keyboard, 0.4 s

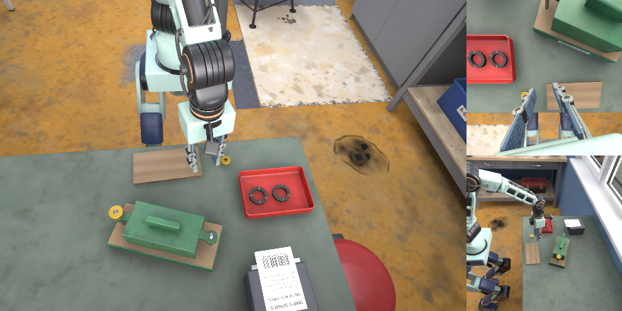R -14 581 362, -1 100 -1, -91 -1 -40, 42. Base. Camera 660, 7 84 54, 100 -9 0

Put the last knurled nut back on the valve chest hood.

> d42 f18 w36 q42
